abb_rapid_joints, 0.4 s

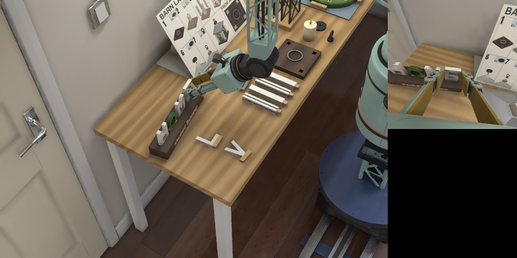R joints -49 44 137 39 -49 2, 620 426 893, 74 11 -67, 15 -99 0, 51. Torso joints 126. Base. Camera -193 1442 2334, 39 -47 -79, -83 -56 -7
MoveAbsJ [-48.7,44.0,137.5,39.1,-49.3,1.6], vmax, fine, tool0;
g_MoveTo 50.7;
Set_torso [126.4];
Set_base [0.0,0.0,0.0];

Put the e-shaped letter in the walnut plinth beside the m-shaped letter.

MoveAbsJ [-48.7,45.0,137.5,38.6,-50.0,2.3], vmax, fine, tool0;
g_MoveTo 44.9;
Set_base [0.0,0.2,0.0];
